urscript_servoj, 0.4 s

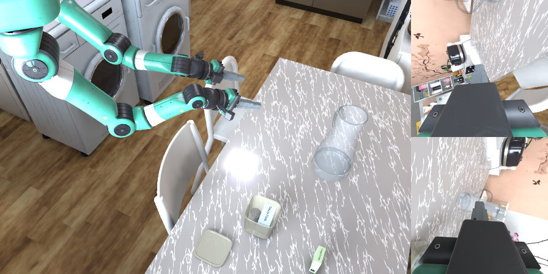R joints 4 25 85 6 -45 -95, 610 -223 286, 90 1 -43, 43 -1 90, 0. L joints -34 45 49 -46 -43 -37, 612 -70 287, 90 -2 -43, -43 0 -90, 0. Torso joints 376. Base. Camera 177 -1007 1115, 20 63 -75, 95 -30 0
servoj([0.0680, 0.4383, 1.4778, 0.1035, -0.7913, -1.6651]) # right
rq_move(255) # right
servoj([-0.5956, 0.7800, 0.8499, -0.8093, -0.7498, -0.6414]) # left
rq_move(255) # left
set_torso([0.376])
set_base([0.000, 0.000, 0.0000])

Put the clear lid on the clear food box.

servoj([0.0663, 0.4382, 1.4775, 0.0977, -0.7904, -1.6605]) # right
servoj([-0.5945, 0.7772, 0.8550, -0.8038, -0.7481, -0.6466]) # left
rq_move(254) # left
set_base([0.000, 0.000, -0.2536])
